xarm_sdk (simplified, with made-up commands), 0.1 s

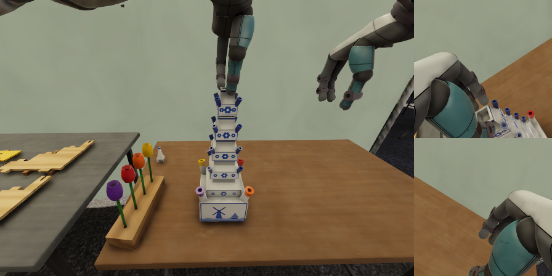R 727 -232 1143, 1 0 -100, 98 17 1, 49, tips 21 23 153, 29 93 154, 6 93 154. L 637 31 1186, 2 1 -100, -98 -18 -2, 29, tips 22 -34 153, 30 -83 154, 6 -83 154. Head 10 28. Camera 271 16 1244, 87 15 -47, 17 -98 0
right.set_servo_cartesian([727.3, -232.4, 1143.0, 179.7, 0.1, 100.0])
right.set_gripper_position(353)
right.move_thumb(21.2, 23.3, 152.9)
right.move_index(29.5, 93.2, 154.4)
right.move_middle(5.8, 93.0, 154.3)
left.set_servo_cartesian([637.1, 31.2, 1185.5, -179.0, 0.5, -79.5])
left.set_gripper_position(206)
left.move_thumb(22.3, -33.6, 152.7)
left.move_index(29.7, -82.8, 154.1)
left.move_middle(5.9, -82.8, 154.4)
head.move(10.0, 28.1)

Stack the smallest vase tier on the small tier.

right.set_servo_cartesian([726.8, -232.5, 1143.4, 179.6, 0.1, 100.0])
right.set_gripper_position(354)
right.move_thumb(21.4, 22.9, 152.7)
right.move_index(29.4, 93.3, 154.4)
right.move_middle(5.8, 92.8, 154.3)
left.set_servo_cartesian([642.2, 42.2, 1201.5, -178.9, 0.5, -79.5])
left.set_gripper_position(239)
left.move_thumb(22.3, -30.6, 152.7)
left.move_index(29.7, -86.8, 154.1)
left.move_middle(5.9, -85.8, 154.4)
head.move(10.0, 28.2)
